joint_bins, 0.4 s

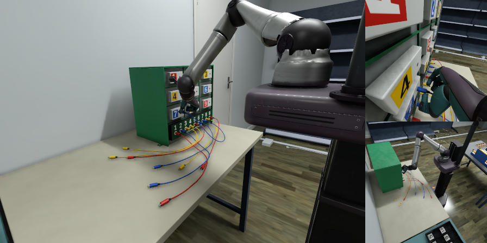R joints 35 64 41 107 61 -69 4, 575 -137 174, 51 -5 -86, -4 -100 3, 12, tips 17 28 106, 17 66 108, 7 43 74, -10 41 64, -22 40 57. Torso joints 866. Base. Camera -9 576 418, 61 -73 -31, -77 -63 -3

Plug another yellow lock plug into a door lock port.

143 103 137 178 127 118 148 31 128 128 128 128 128 128 128 128 128 128 127 129 128 128 129 128 128 128 128
